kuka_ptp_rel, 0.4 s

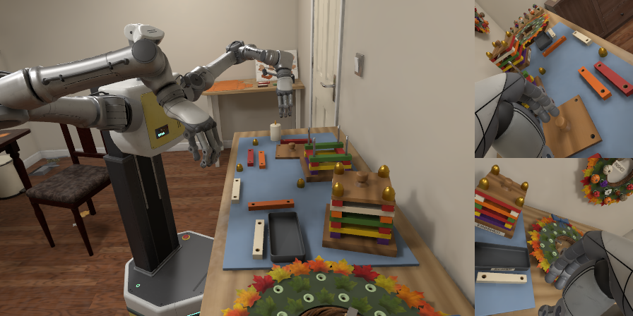R joints 100 95 -78 114 -95 74 -127, 544 -342 260, 0 0 -100, 98 -18 0, 30, tips 15 27 134, 25 73 135, 7 74 135, -11 74 132. L joints 46 104 -36 127 124 -54 -30, 479 354 165, 1 0 -100, -42 91 -1, 62, tips 12 -12 134, 25 -90 136, 7 -90 135, -11 -91 131. Torso joints 645. Base. Camera 954 -881 558, -46 78 -42, 88 47 -8

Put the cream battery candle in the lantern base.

R: PTP_REL {A1 -0.02, A2 -0.14, A3 -0.03, A4 -0.13, A5 -0.03, A6 0.00, A7 -0.01}
R: GRIP(29.4)
L: PTP_REL {A1 -6.28, A2 9.89, A3 -4.43, A4 2.57, A5 8.59, A6 8.12, A7 -14.09}
L: GRIP(61.5)
